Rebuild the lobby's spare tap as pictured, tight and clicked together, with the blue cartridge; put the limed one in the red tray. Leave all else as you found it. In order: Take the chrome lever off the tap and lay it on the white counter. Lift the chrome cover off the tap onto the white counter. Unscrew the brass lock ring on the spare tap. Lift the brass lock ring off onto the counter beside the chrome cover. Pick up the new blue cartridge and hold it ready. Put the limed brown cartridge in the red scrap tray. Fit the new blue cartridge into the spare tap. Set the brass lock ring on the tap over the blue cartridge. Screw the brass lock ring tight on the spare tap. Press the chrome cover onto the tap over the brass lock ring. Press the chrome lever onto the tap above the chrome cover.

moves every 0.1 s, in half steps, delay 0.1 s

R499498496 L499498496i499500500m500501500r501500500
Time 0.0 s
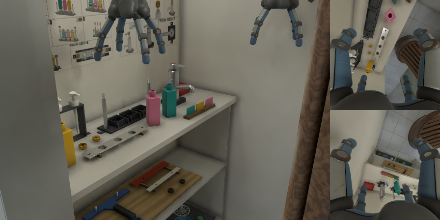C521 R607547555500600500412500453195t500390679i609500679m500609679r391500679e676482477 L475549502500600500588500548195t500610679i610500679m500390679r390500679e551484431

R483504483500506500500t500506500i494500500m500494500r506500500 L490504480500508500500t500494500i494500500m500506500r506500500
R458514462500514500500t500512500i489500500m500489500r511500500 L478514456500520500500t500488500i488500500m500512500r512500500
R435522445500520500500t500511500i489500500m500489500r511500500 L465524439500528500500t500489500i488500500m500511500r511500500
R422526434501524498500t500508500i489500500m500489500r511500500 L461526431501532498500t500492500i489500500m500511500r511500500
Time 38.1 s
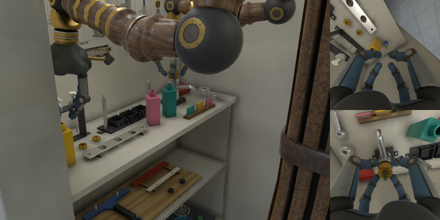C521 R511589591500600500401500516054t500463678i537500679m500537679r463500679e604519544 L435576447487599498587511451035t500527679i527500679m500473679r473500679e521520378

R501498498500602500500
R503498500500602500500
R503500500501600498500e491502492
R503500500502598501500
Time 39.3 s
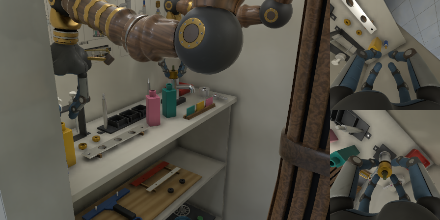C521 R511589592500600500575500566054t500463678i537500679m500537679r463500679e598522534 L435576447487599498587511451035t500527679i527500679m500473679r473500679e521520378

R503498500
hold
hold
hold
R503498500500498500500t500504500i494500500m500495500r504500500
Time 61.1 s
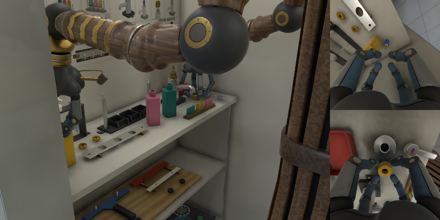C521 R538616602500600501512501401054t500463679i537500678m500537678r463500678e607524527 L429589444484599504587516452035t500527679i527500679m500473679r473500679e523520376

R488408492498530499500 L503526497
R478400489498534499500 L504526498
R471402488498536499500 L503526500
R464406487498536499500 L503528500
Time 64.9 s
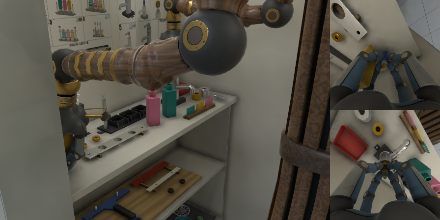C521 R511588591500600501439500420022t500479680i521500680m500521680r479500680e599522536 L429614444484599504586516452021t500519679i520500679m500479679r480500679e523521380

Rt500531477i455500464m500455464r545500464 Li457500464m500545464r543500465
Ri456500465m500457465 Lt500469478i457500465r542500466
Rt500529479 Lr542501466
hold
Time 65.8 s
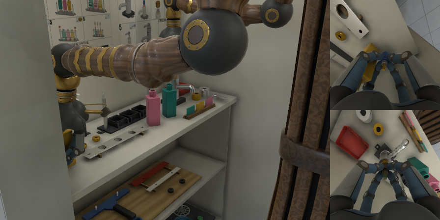C521 R511583592500600501439500421018t500481677i519500678m500519678r481501678e599522536 L430609443483599504586517452018t500518678i519500678m500480678r481500678e523520378

R512472547500526500500 L513418498e500494482
R518496568497530500500 L513418500e500494487
R519514577499534502500 L513418503e501496493
R520526575500534500500 L516420506e500498497
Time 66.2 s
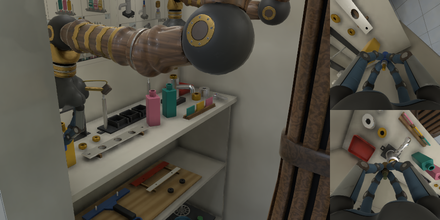C521 R513577601500600500425500433018t500481677i519500678m500519678r481501678e598519542 L432592443483598505586517452018t500518678i519500678m500480678r481500678e524518372

R520536569500534500500 L521422510e499502502
R518540568502534501500 L524426512e498504506
R518546562502534501500 L522438514e497504510
R515550560503534500500 L520454514
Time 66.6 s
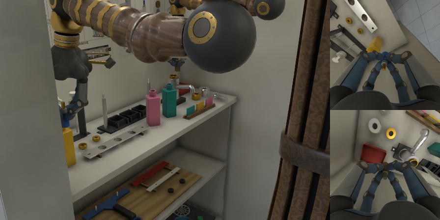C521 R516584615500600499412500452018t500481677i519500678m500519678r481501678e596516550 L435577444483598504586517452018t500518678i519500678m500480678r481500678e524518371

R514556551503534500500 L512476510
R512562544502532501500
R508562528502524501500
R505552510502516501500
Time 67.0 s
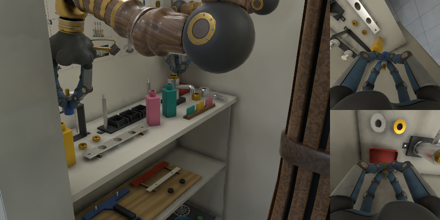C521 R519598629500600499402500479018t500481677i519500678m500519678r481501678e593512557 L438569447483599504586517452018t500518678i519500678m500480678r481499678e524518372

R503530500502508501500
hold
hold
hold
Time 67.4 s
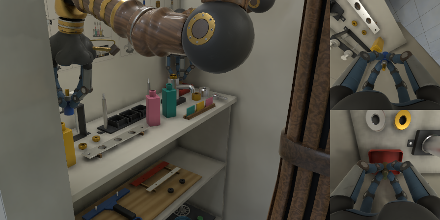C521 R519605631500600500401500487018t500481677i519500678m500519678r481501678e591511558 L438569447484599504586516452018t500518678i519500678m500480678r481499678e524518372

hold
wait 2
L503500500
hold
L501498498
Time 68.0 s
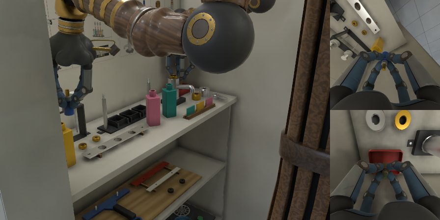C521 R519605631500600500401500487018t500481677i519500678m500519678r481501678e591511558 L438569447484599504586516452018t500518678i519500678m500480678r481499678e524518372

hold
hold
R503518500
R503536500t500529480i457499466m501456464
R501538498
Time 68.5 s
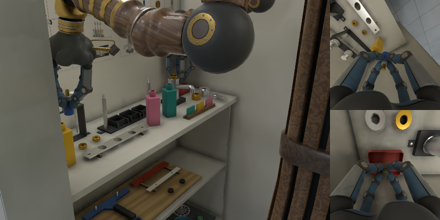C521 R520608631500600500401500487018t500481677i519500678m500519678r481501678e591510559 L438569447484599504586516452018t500518678i519500678m500480678r481499678e524518372

R500528497
R501514498
hold
hold
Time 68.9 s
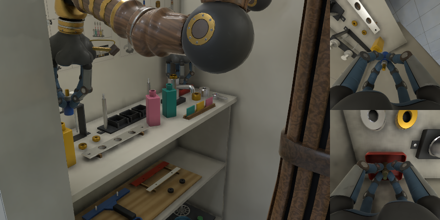C521 R519613631500600500401500487018t500481677i519500678m500519678r481501678e588509560 L438569447484599504586516452018t500518678i519500678m500480678r481499678e524518372

hold
hold
hold
R501500498t500515491i476500486m500475485r524500485 L518498534
R501502498t500499500i499500500m500499500r501500500 L537496568
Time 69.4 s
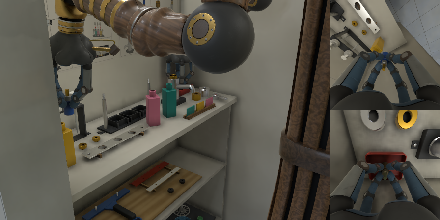C521 R519613631500600500401500487018t500481677i519500678m500519678r481501678e588509560 L438569447484599504586516452018t500518678i519500678m500480678r481499678e524518372

R503502500i501500500m500501500r499500500 L548494588e493518554
Rt500499500i501500500m500501500r499500500 L550496595e492520562
Rt500499499i501500499m500501499r499500499 L550496598500500497500e496520570
Rt500498499i502500499m500502499r498500499 L550496595t500470479i457499465m499545464r542501467e499518575
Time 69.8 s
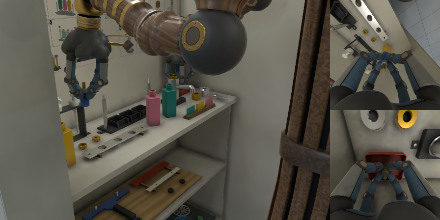C521 R519614631500600500401500487023t500479678i522500679m500521679r479500679e588509560 L447568464483599504586517452018t500518678i519500678m500480678r481499678e523521382

R503498497t500491500i509500500m500510500r490500500 L550496592
R503490497t500489501i512500500m500512500r488500500 L550496592
R503470497t500492501i509500501m500509501r491500501 L551496594
R503448497i504500501 L551496594501500498500
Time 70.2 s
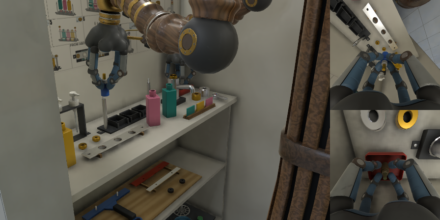C521 R519613631500600500401500487039t500470678i529500678m500529678r471500678e589509559 L457568485485599504587515453018t500518678i519499678m500480678r481500678e523525398

R508432491500496500500m500501500 L550498595
R516426482500488500500 L549498594
R534428466501482498500e541524467 L550498592
R553434450500476497500e547532451 L550498592501500498500
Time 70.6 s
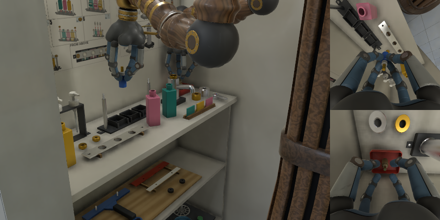C521 R521600630499600500402499483046t500467678i533500679m500533679r467500679e594513555 L468568507486599504587515453018t500517678i519499678m500480678r481500678e528526416

R562442440498474499500 L550498592
R566448435498474499500 L548498591
R567452434498474499500 L547500593e534482589
R568454432498474499500 L547500593501500498500
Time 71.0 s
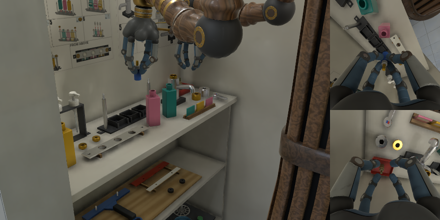C521 R534587618499600501406500465046t500467678i533500679m500533679r467500679e604521540 L479568528487599504587514453018t500517678i519499678m500480678r481500678e534525435

R568458432498474499500 L550502592
R570460431498474496500 L547502593
R570462431498474496500 L548502591
R570464431498474499500 L548502591
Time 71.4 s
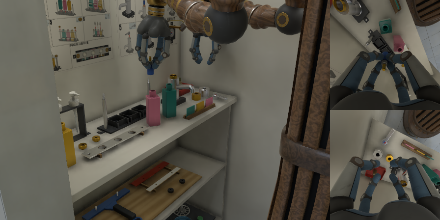C521 R549577604499600501415500448046t500467678i533500679m500533679r467500679e608526519 L489569549488599503587513453018t500517678i519499678m500480678r481500678e541520453

R572464430498474499500 L548506591501500498500
R571466429498476496500 L547508593e522454582
R563472438498478496500 L547510593e519450579
R550478451500482497500 L548512591503502500500e512448576
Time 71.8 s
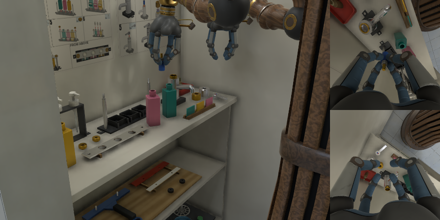C521 R564569590499600501426500432046t500467678i533500679m500533679r467500679e608526498 L500570570488599503587512453018t500517678i519499678m500480678r481500678e545511470

R529488469500488497500 L544520584
R509496487 L537528571
L524534546503500497500
L510536519
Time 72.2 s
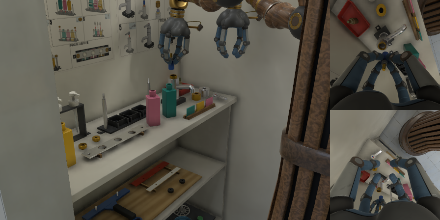C521 R571567583500600501433500426046t500467678i533500679m500533679r467500679e608525489 L509575589488599503587512452018t500517678i519499678m500480678r481500678e547500486

L503524500
L501508493
hold
hold
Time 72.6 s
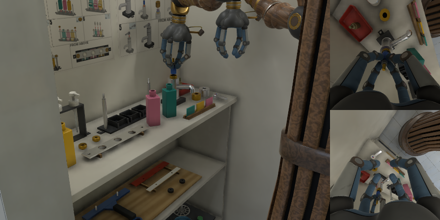C521 R571567584500600500433500426046t500467678i533500679m500533679r467500679e608525490 L511580592490599503587511452018t500517678i519499678m500480678r481500678e546498489

hold
hold
L498498496
L497498495
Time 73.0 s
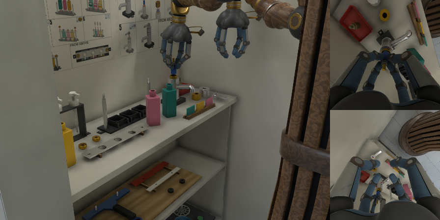C521 R571567583500600500433500426046t500467678i533500679m500533679r467500679e608526490 L511580592490599504587511452018t500517678i519499678m500480678r481500678e545498489

R500498494
hold
hold
hold
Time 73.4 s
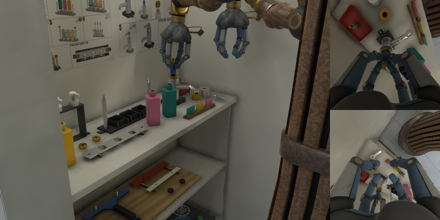C521 R571567583500600500433500426046t500467678i533500679m500533679r467500679e608525490 L510580591490599504587511452018t500517678i519499678m500480678r481500678e545498488

L503508497
L505518494
L504526493
L501528496
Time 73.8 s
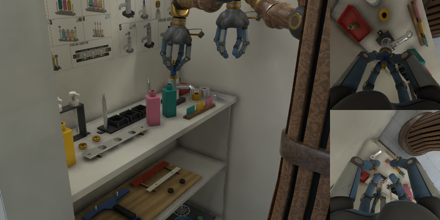C521 R571567583500600500433500426046t500467678i533500679m500533679r467500679e608525490 L511583591489599504587511452018t500517678i519499678m500480678r481500678e545498488

L501524496
L501514496
L501506496
hold
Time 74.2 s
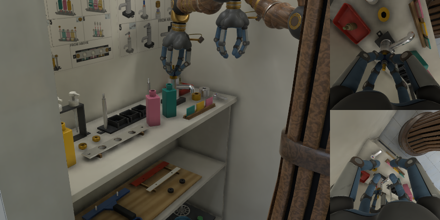C521 R571567583500600500433500426046t500467678i533500679m500533679r467500679e608525490 L511588591489599504587511452018t500517678i519499678m500480678r481500678e544498489

Li457500465m499546463
R500498497
Rt500497500i503500500m500503500r497500500 Lt500477485i466500476m500537474r533501477
Rt500492500i508500500m500508500r491500500 L501500496t500492496i487500493m500514493r512500494
L501502496t500501500i501500500m500499500r499500500
L501502496
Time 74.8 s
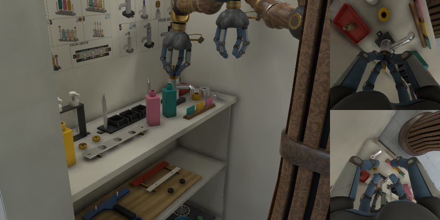C521 R571567583500600500433500426053t500464679i536500679m500536678r464500679e608525490 L511588591490599504587511452019t500518678i519500678m500480679r481500678e544498489

L501502496t500501499i501500499m500499499r499500499
Lt500502499i501500499m500499499r498500499
L500498497t500506500i505500500m500495500r495500500
Lt500512501i512500500m500489500r488500501
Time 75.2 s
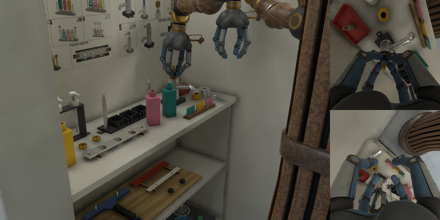C521 R571567583500600500433500426062t500459678i541500679m500541679r459500679e608525490 L511589591490599504587511452024t500520678i522499678m500477679r478500678e544498489

L500490497r490500501
L501468496m500495500
R496500499500502500500 L500444494i502501501
R474514512500512500500 L493432489
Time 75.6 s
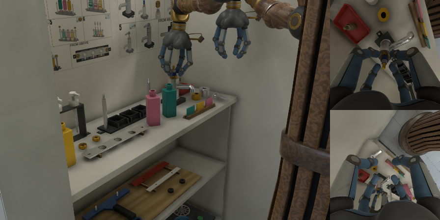C521 R571567583500600500433500426062t500459678i541500679m500541679r458500679e608525490 L511587591490599504587511452045t500532679i532499678m500467678r468499679e544498488

R448532527500524500500 L484432476
R431546538500532500500 L465444452497500497500e504520477
R425554541502534501500 L446458428497500495500e496530465
R425558539502536501500 L436470414497498495500
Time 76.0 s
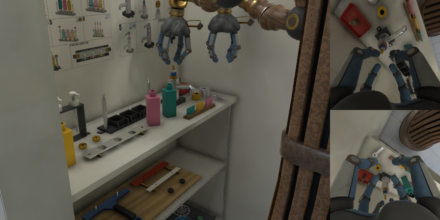C521 R561573589501600500422500437062t500459678i541500679m500541679r458500679e608526499 L508572586490599504587511452046t500532679i533500679m500467679r467500679e547502483

R429562534502536501500 L434478407497498495500
R437570531503536503500 L434486407
R444578529502536504500 L434490407497500495500
R455586522502534504500 L434494407
